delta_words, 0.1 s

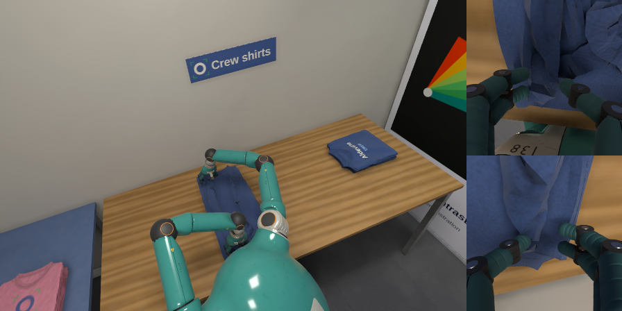R -288 1131 1049, -29 95 11, -90 -23 -38, 30, tips 0 -24 145, 12 24 147, -12 23 146. L -112 1131 586, -12 99 -3, 94 12 33, 33, tips 0 26 146, 12 -25 147, -12 -24 147. Base. Camera 1185, -8 67 74, 99 11 0

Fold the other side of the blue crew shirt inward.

R up 8 close 1t500500500i500500500m500500500 L up 8 close 1t500500500i500500500m500500500 B500500500
